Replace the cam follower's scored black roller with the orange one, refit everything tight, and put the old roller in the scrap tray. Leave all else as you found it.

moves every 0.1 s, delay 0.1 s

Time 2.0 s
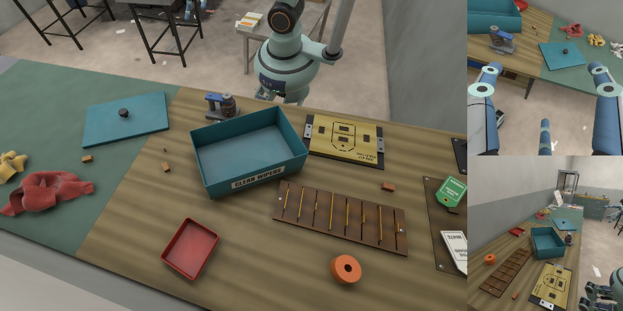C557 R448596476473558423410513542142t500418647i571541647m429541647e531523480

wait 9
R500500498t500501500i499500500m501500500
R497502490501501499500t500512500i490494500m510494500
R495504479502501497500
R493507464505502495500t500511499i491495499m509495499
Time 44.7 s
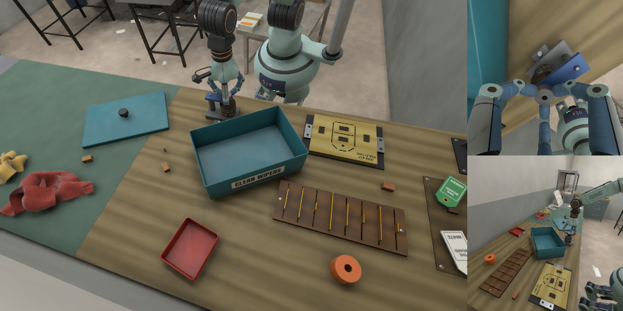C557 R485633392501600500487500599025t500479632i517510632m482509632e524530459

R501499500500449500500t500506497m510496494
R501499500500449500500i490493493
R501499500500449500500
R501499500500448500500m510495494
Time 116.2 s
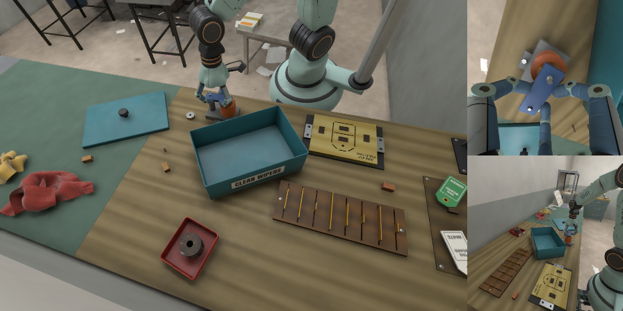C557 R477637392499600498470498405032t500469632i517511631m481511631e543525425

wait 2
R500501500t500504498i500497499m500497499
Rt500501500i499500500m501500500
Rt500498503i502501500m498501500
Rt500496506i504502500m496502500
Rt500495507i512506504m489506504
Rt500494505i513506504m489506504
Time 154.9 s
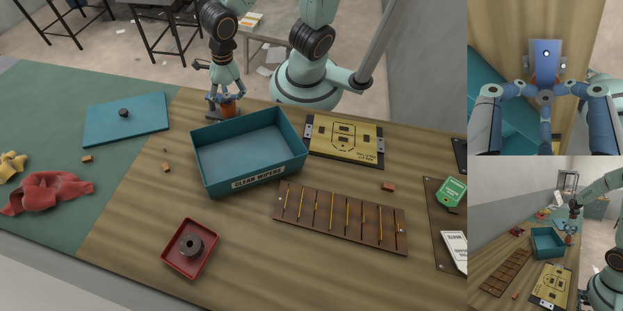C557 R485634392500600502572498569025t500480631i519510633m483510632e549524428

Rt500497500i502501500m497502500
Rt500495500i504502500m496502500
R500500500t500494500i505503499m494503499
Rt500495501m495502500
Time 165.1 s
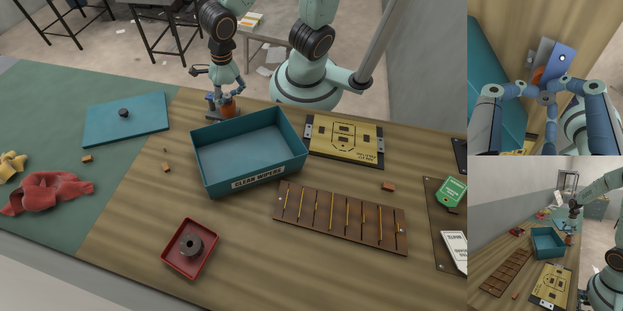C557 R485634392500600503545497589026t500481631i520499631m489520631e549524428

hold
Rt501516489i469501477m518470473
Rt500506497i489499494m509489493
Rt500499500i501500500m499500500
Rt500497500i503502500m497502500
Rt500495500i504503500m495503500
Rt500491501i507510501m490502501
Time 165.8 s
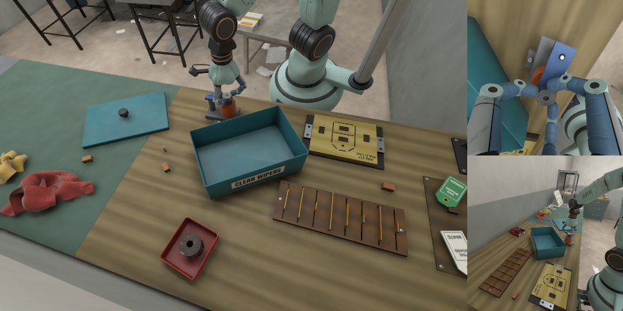C557 R485634392500600503546498589030t500479632i523499631m488521631e549524428

Rt500493501i504513501m490496501
Rt500496501i501510501m493495501
Ri498506500m495493500
hold
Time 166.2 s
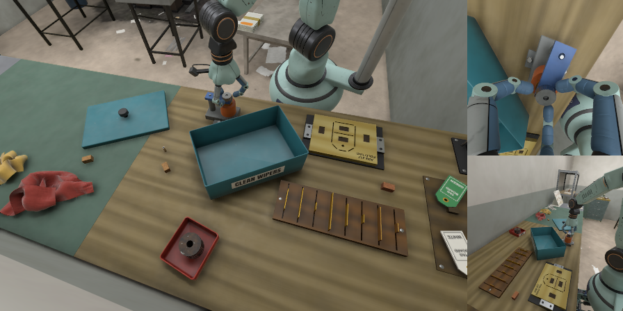C557 R485634392500600503546498589041t500471633i526512632m477517632e549524428

Ri499502500
Ri499501500
R500500500500496500500m500499500
R500500500500477500500
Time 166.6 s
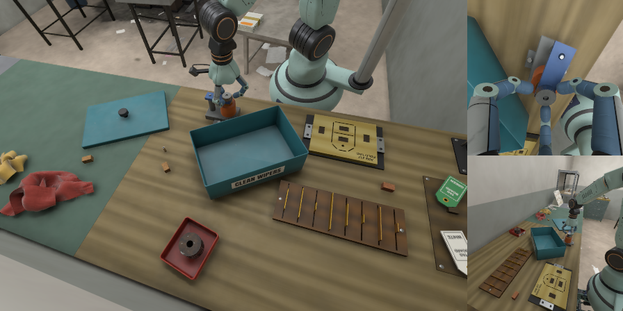C557 R485634392500600503544498590041t500472633i524514632m476515632e549524428

R500500500500456499500
R500499500500447499500
R500499500500449499500
R500500500500468499500
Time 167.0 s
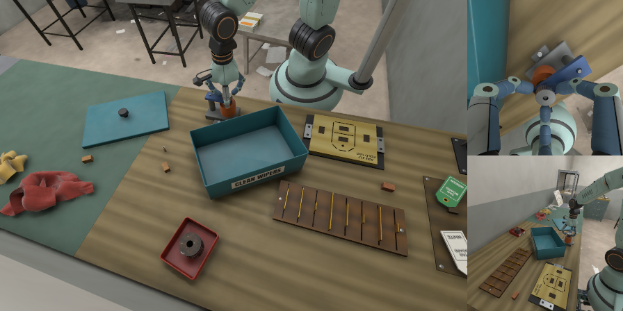C557 R485634392499600502475498597040t500472633i524514632m476514632e549523428

hold
hold
hold
Rt500506499i496498500m504498500
hold
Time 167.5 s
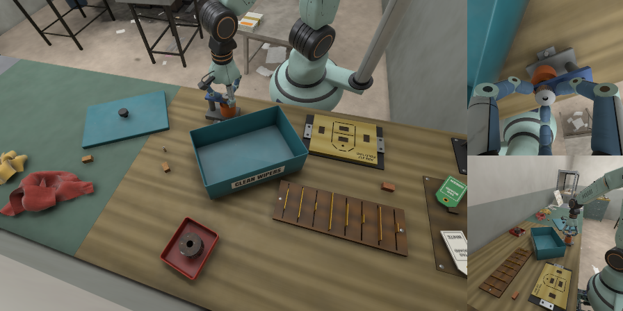C557 R485634392500600502466498594039t500473633i524514632m477514632e549523428

Rt500505500
Rt500503500i496498500m504498500
Ri496498500m504498500
Rt500503500i496498500m499500500
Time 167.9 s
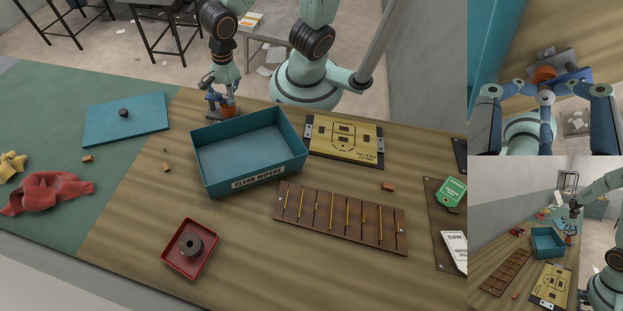C557 R485634392500600502466498594029t500478632i519511632m480512633e549523428

Rt500503500i500500501m499500500
Rt500503498i495497497m506496497
Rt500509493i485491489m517490489
Rt500515489i478487481m524486481
R500500500500510500500m522487482
R500500500500529501500t500516489i477487481m523487481
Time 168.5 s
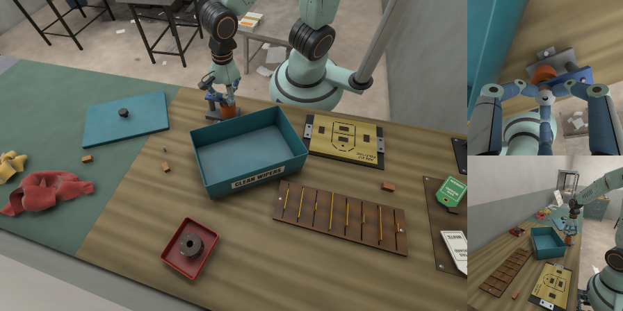C557 R485634392500600502466498594025t500480632i517510632m482511632e549524428

R499500499500542501500t500518487i474487477m524485478
R499500499500546501500t500520485i470488474m525481475
R500500500500536501500t500521484i468490472m525478473
R500499500500517500500i467493473m523475474
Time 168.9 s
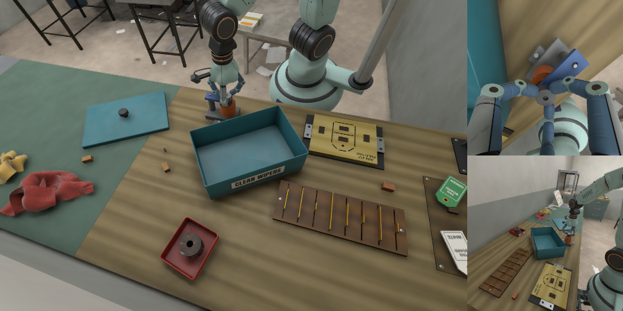C557 R485634392500600502525498597026t500481631i521503631m487518631e549523428

R499499500500505500500i466495472m520472473
hold
Ri465497472m520470472
R500500500t500518487i467499476m517471476
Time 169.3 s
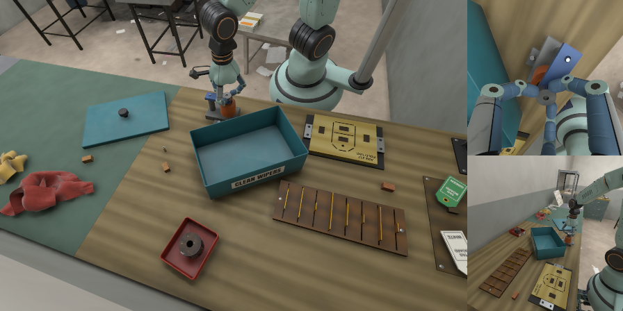C557 R485634392500600503533498594026t500481632i521502632m488519632e549524428

Rt500517488i468501478m515471478
Rt500516489i469503480m513470480
Rt500515489i469504481m512470480
Rt500514490i470506482m511470481
R500500500m510469481
Ri471506483m510469481
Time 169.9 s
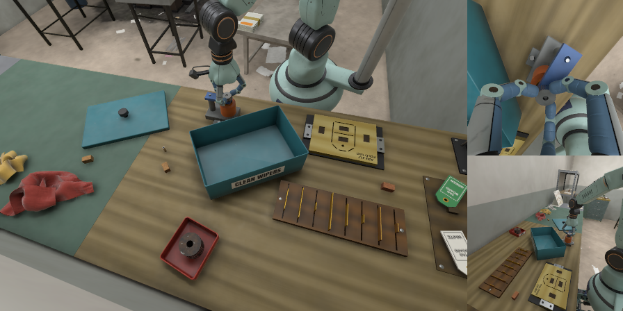C557 R485634392500600503532498595025t500480632i520505632m487518632e549524428

R501500499500507500500i473504484m510470482
R501500499500515500500t501514490i474504484
R501500499500516500500
Rt501513491
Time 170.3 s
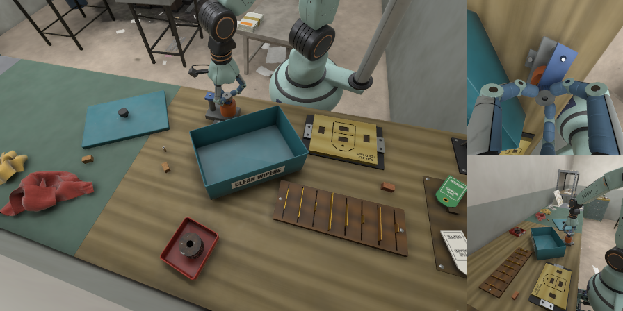C557 R485634392500600503545497589025t500480632i515512632m486517632e549524428

R501500498499504501500i478498486
Ri484491489m510472482
R500501498500502500500
R500501497500505500500i493488493
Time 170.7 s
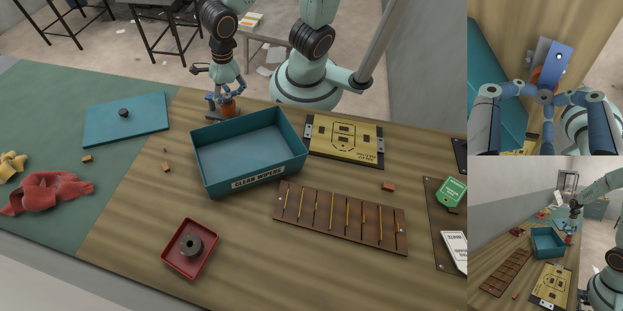C557 R485634393500600502547498588025t500478632i505519628m486515632e549523428

R500501497500510500500i494487494
R499501497500510500500
Rt500516490i494486494m509474483
R498501497500503501500
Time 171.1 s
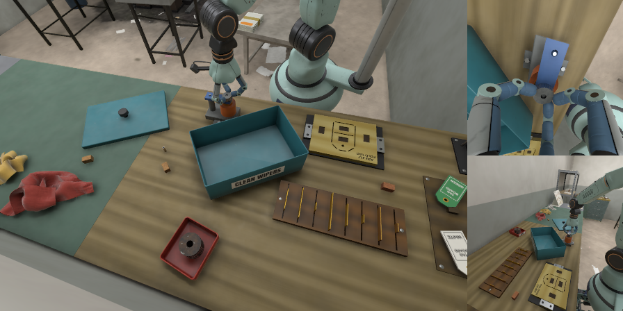C557 R486633393500600502556498583025t500477632i507518629m487514632e550523428

Ri494485493
R497501496500501500500
R497501496t500517489i495485494m508476484
Ri496484494
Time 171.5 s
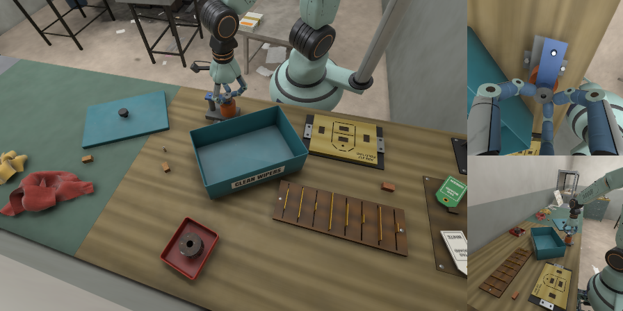C557 R486633393500600503556498583025t500477632i507518629m487513632e550523428

R497501496500504500500
R497501497500510500500i497482495
R497501497500511501500t500519487i497481494m510481486
hold
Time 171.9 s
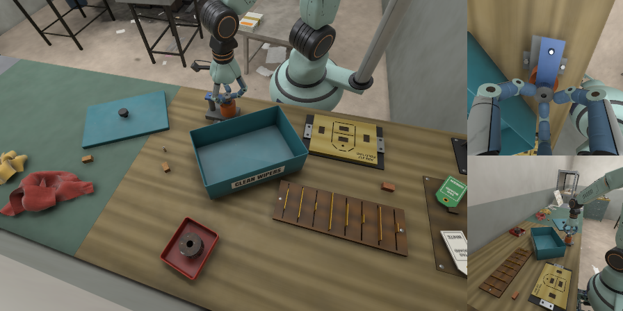C557 R486633392500600503564498577025t500477633i510517630m483506631e550523428

R496502498499502500500t500518487i495479492m512488488
hold
Rt500517488i495478492m512489489
Rt500509494i495491496m506494495
Rt500501500i499500500m501500500
Rt500498500i502501500m498501500
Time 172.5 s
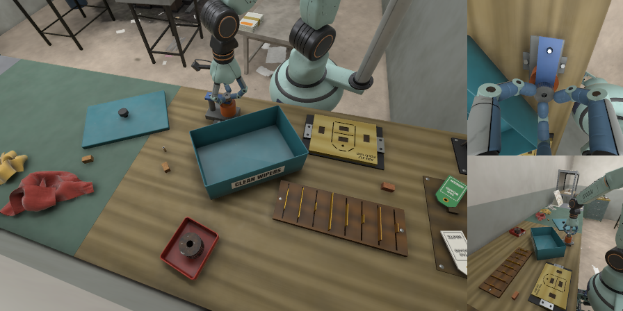C557 R486633392500600503565498576025t500477633i510517630m483506631e550523428

Rt500495500i504501500m496501500
Rt500489501i512504501m491504500
Ri517503504m488508502
Rt500494501i515499504m490509502
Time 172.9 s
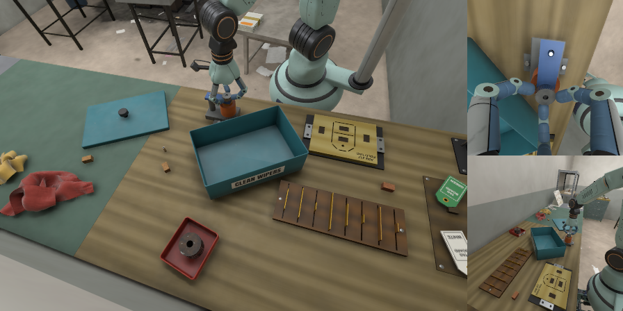C557 R485634392500600502565498576039t500470633i517521630m477510631e549524428

Ri509496503m496505502
Rt500501500
Rt500501500i501498500
Ri500499500m501500500
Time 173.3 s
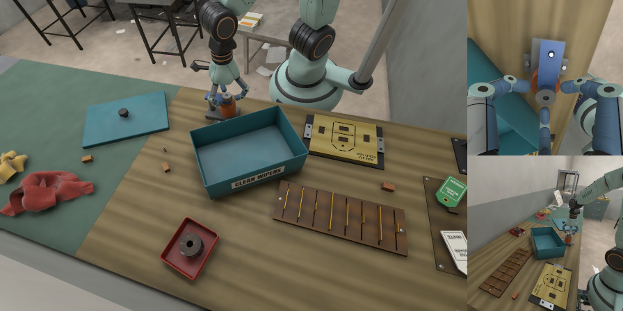C557 R485634392500600502565498576051t500467634i529517634m471516634e549524428

Ri500499500
hold
R500495500
R500487500
R501479501499500503500
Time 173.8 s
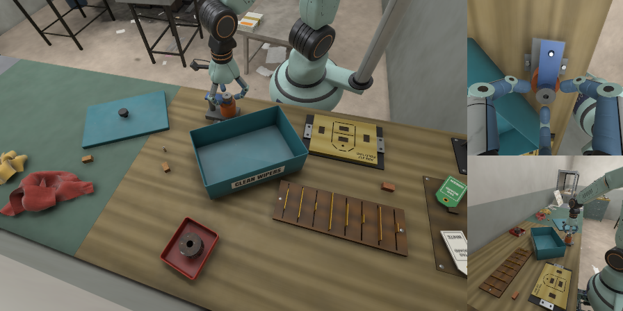C557 R485631392500600502565498576050t500467634i529517634m471517634e550523429

R503471502496500507500
R506470503493500510500
R507474504491500513500
R506476504491500515500
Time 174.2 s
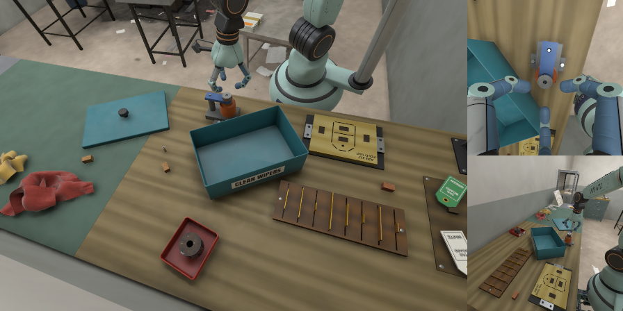C557 R487619393485599492564516575050t500467634i529517634m471517634e566522438

R506477504491500515500
R507480504492500513500
R507484504493500510500
R504491503496500506500
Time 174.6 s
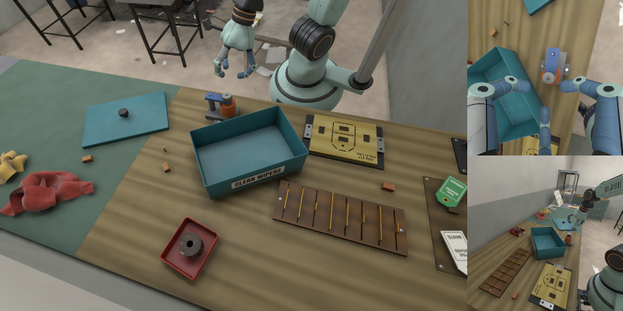C557 R489610394468593481560535572050t500467634i529517634m471517634e579523446

R501497501
R500500500
hold
hold
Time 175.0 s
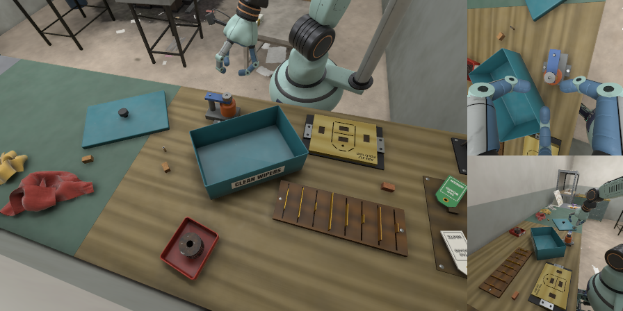C557 R489609395464591479559539571050t500467634i529517634m471517634e584524449

hold
hold
hold
hold
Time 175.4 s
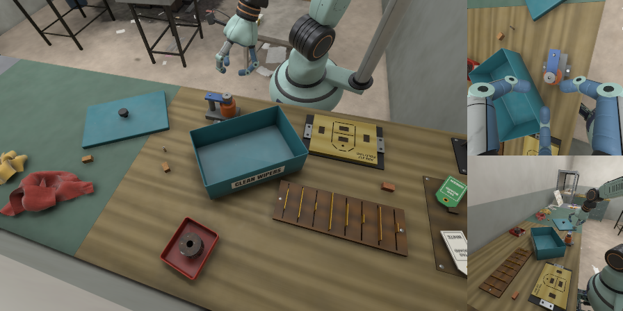C557 R489609395465591479559539571050t500467634i529517634m471517634e584524449

hold
hold
hold
hold
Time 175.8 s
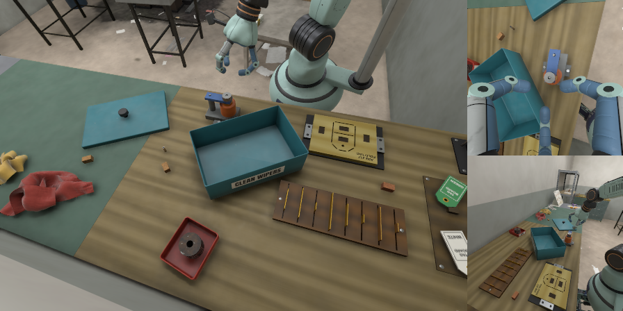C557 R489609395465591479559539571050t500467634i529517634m471517634e584524449

done
